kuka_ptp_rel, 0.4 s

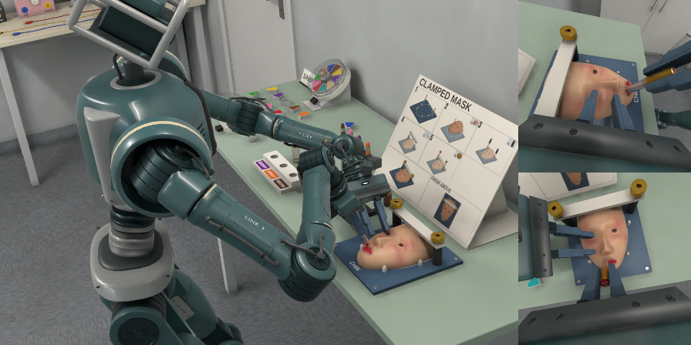R joints 49 28 -67 114 -145 92 59, 448 -62 104, 42 8 -90, 21 -98 1, 15. L joints 51 25 -68 80 -93 50 -48, 506 -22 62, 9 -72 -68, -99 -11 -2, 26. Torso joints 435. Base. Camera 64 -1430 1024, 11 87 -47, 98 -18 -11

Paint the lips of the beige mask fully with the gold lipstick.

R: PTP_REL {A1 -0.36, A2 -0.76, A3 -0.63, A4 0.00, A5 -0.83, A6 0.20, A7 0.73}
R: GRIP(0.2)
L: PTP_REL {A1 -0.03, A2 0.05, A3 -0.01, A4 0.11, A5 -0.05, A6 -0.03, A7 0.07}
L: GRIP(26.2)
